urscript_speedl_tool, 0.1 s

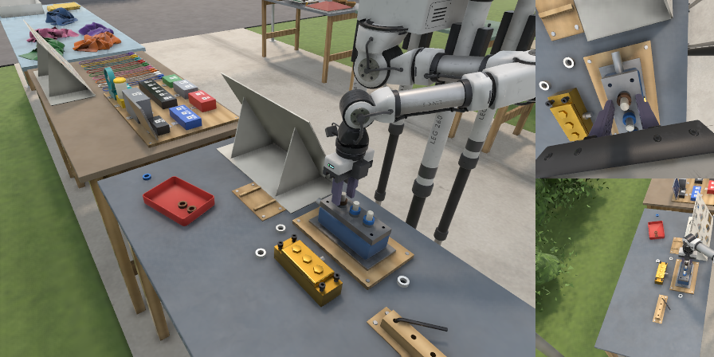R 183 525 668, 0 100 0, 81 0 58, 38. Base. Camera 639, 0 58 82, 100 0 0

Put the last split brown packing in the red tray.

speedl(in_tool([-0.001, 0.002, 0.004, 0.00, 0.00, 0.00]), a=5)
rq_move(168)
set_base([0.000, 0.000, 0.00])
